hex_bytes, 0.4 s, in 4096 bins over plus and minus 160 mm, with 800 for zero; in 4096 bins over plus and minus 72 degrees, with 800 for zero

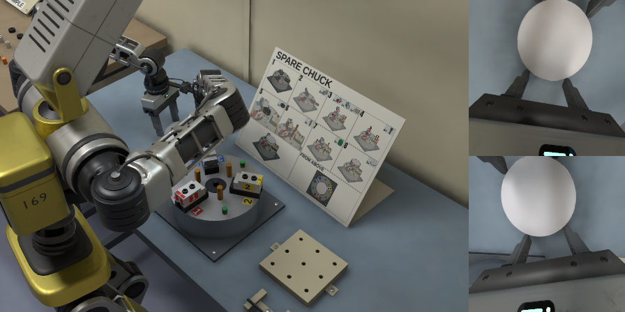R -95 995 1152, -13 99 8, 50 0 86, 66. L -201 995 1213, 13 99 -8, -51 0 -86, 66. Base. Camera 1032, 0 68 74, 100 1 0

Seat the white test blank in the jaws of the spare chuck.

7116884AB7E580088066FA0E9085307E37F8885669800800800
